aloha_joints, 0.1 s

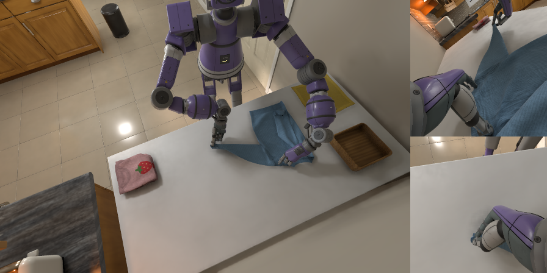R joints 85 31 -110 112 39 -83 -55, 412 -131 848, 75 -43 -50, -44 25 -86, 0, tips 16 39 123, 17 54 124, 7 45 63, -10 44 56. L joints 73 37 -72 46 -68 58 97, 549 242 814, 0 0 -100, -29 96 0, 64, tips 16 7 123, 16 -100 125, 7 -43 74, -10 -40 66. Torso joints 493. Base. Camera 888 -149 1833, -47 -2 -88, 13 99 -9
[1.277, 0.642, -1.257, 0.806, -1.181, 1.011, 1.689, 0.67, 0.016, 0.007, 0.123, 0.016, -0.100, 0.125, 0.007, -0.043, 0.074, -0.010, -0.040, 0.066, 1.486, 0.533, -1.919, 1.960, 0.676, -1.444, -0.956, 0.00, 0.016, 0.039, 0.123, 0.017, 0.054, 0.124, 0.007, 0.045, 0.063, -0.010, 0.044, 0.056, 0.493, 0.000, 0.000, 0.000]

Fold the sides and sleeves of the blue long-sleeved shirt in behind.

[1.277, 0.640, -1.258, 0.801, -1.182, 1.011, 1.686, 0.62, 0.016, 0.006, 0.123, 0.015, -0.091, 0.127, 0.007, -0.043, 0.074, -0.010, -0.040, 0.065, 1.487, 0.533, -1.918, 1.959, 0.677, -1.445, -0.956, 0.00, 0.020, 0.072, 0.105, 0.023, 0.024, 0.106, 0.007, 0.045, 0.063, -0.010, 0.044, 0.055, 0.493, 0.000, 0.000, 0.000]
